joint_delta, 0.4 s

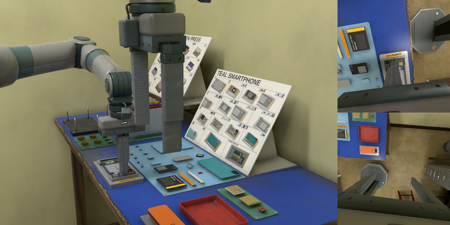R joints -11 123 35 127 -52 85 -131, 389 -349 1118, 0 0 -100, 0 -100 0, 128. L joints 93 44 -104 129 85 -80 0, 461 187 832, 0 0 -100, -100 -7 0, 0. Torso joints 628. Base. Camera 219 -871 1285, 33 91 -25, 94 -35 -2

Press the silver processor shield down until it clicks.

R498502500498500499499500 L491499496496490504498500 B500500500
